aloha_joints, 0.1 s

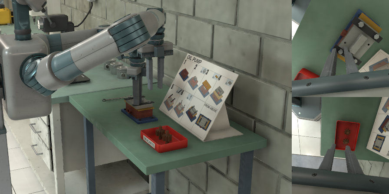R joints 138 53 -121 119 -62 87 147, 480 -302 244, 0 0 -100, 100 0 0, 30. L joints 93 13 -87 104 93 -93 -134, 523 -32 92, 0 0 -100, 70 71 0, 21. Torso joints 644. Camera -249 -1834 756, 39 87 -31, 91 -41 0
[1.616, 0.229, -1.515, 1.818, 1.625, -1.628, -2.331, 0.16, 2.412, 0.932, -2.104, 2.070, -1.082, 1.512, 2.561, 0.23, 0.644]

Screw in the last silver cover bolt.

[1.618, 0.229, -1.513, 1.817, 1.629, -1.630, -2.334, 0.21, 2.412, 0.932, -2.104, 2.069, -1.082, 1.512, 2.561, 0.23, 0.644]
